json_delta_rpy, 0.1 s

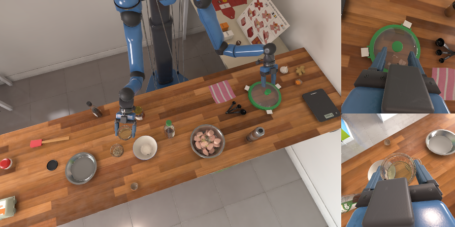R 664 -440 201, 72 -35 -61, -41 -91 4, 83. L 592 525 114, 65 0 -76, 1 -100 0, 60. Base. Camera 1026 -277 1214, -37 10 -92, 31 95 -2

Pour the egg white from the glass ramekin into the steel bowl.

{"right": {"position": {"x": 11.8, "y": 19.4, "z": 12.5}, "rotation": {"roll": -0.5, "pitch": 0.3, "yaw": 1.3}, "grip": 0.78}}
